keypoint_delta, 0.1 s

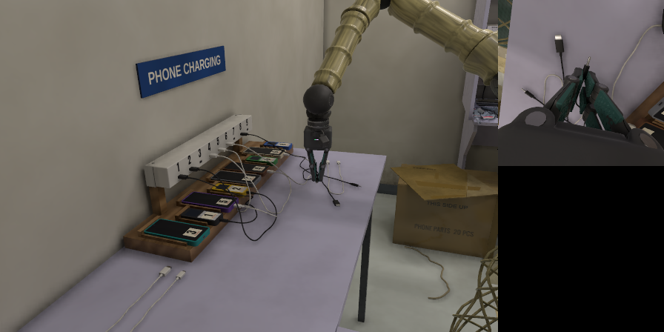R 189 475 1129, 0 100 -1, -97 0 23, 8. Base. Camera 1356, -2 36 93, 100 5 0

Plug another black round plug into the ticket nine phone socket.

R496494534489500497509500506 B500500500
